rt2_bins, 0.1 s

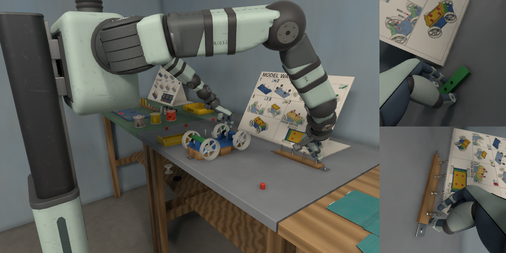R 616 -307 33, 38 -16 -91, 50 87 6, 11, tips 13 23 105, 13 56 106, 5 37 62, -9 33 55. L 649 173 12, 0 0 -100, -87 50 0, 15, tips 13 -20 105, 12 -58 105, 5 -36 62, -8 -33 56. Base. Camera -120 -728 374, 51 81 -28, 84 -54 -4

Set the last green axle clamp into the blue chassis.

0 128 128 128 128 128 128 221 128 128 128 128 128 128 128 128 128 128 128 128 128 128 128 128 128 128 255 128 126 128 128 130 128 128 128 128 128 128 128 128 128 128
